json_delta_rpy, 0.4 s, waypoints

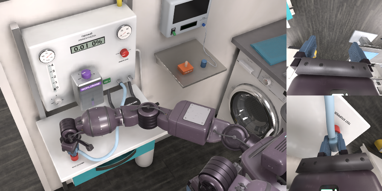R 718 -638 67, 0 1 -100, 71 70 1, 21. L 529 -16 526, 0 0 -100, 0 100 0, 94. Camera 875 187 1364, -35 -56 -75, -87 49 4

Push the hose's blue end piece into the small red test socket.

{"right": {"position": {"x": 2.3, "y": 2.0, "z": -13.6}, "rotation": {"roll": -0.1, "pitch": -0.2, "yaw": -0.3}, "grip": 0.00}, "left": {"position": {"x": 0.7, "y": 0.5, "z": -0.1}}}
